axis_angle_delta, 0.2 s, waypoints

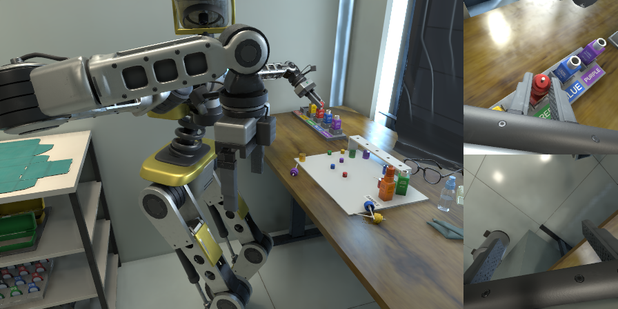R 282 -370 287, 0 0 -100, 0 100 0, 110. L 243 671 100, 75 -14 -65, -18 -98 0, 24. Base. Camera 451 -810 569, -36 82 -44, 92 38 -3

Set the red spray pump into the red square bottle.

right position: 0.0 0.0 0.0
left position: 0.0 0.0 -0.4; rotation: -0.47 0.87 0.14 0.5; gripper: 0.1
base: 0.0 0.0 0.0
